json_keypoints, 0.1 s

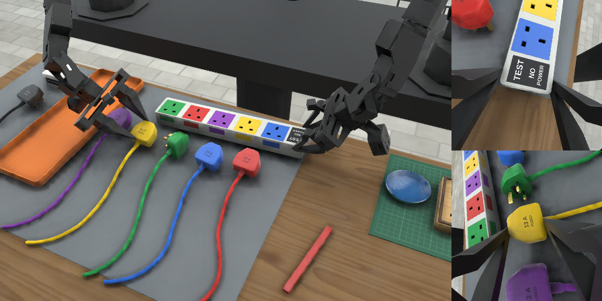R 472 -110 805, -15 69 -71, 97 -4 -24, 46. L 362 219 801, 2 -60 -80, -100 -4 0, 60. Camera 997 360 1384, -64 -32 -70, -43 90 -2
{"right": {"points": [489.9, -192.6, 890.5, 440.3, -108.8, 813.0, 504.4, -111.7, 797.0]}, "left": {"points": [359.3, 290.6, 897.3, 322.3, 217.4, 801.0, 401.9, 220.7, 801.0]}}

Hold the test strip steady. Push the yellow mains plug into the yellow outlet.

{"right": {"points": [489.9, -192.7, 890.6, 445.1, -109.2, 811.8, 499.5, -111.6, 798.2]}, "left": {"points": [363.1, 281.1, 893.9, 331.1, 208.7, 797.3, 400.3, 211.0, 797.4]}}
